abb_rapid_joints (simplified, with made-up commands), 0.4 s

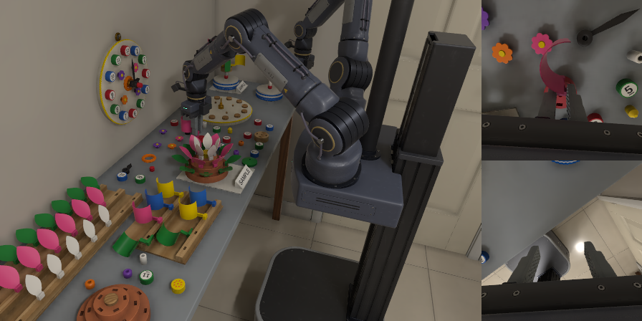R joints 49 7 2 119 -21 41 -2, 262 -460 122, 1 0 -100, -53 -85 0, 63. L joints -30 68 -7 66 -14 55 18, 545 -54 47, 1 0 -100, -30 -95 0, 13. Torso joints 526. Base. Camera 52 1056 680, 24 -81 -53, -95 -31 4
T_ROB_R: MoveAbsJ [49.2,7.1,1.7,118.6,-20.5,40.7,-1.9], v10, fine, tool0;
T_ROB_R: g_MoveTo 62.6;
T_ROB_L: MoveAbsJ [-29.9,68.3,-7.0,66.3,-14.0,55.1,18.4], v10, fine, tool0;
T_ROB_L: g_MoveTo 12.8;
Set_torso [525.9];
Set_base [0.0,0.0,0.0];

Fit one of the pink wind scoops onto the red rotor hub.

T_ROB_R: MoveAbsJ [49.2,7.2,1.7,118.5,-20.6,40.7,-1.7], v10, fine, tool0;
T_ROB_L: MoveAbsJ [-29.3,70.0,-7.1,66.2,-14.1,53.4,18.4], v40, fine, tool0;
T_ROB_L: g_MoveTo 0.1;
Set_base [-0.1,0.1,0.0];
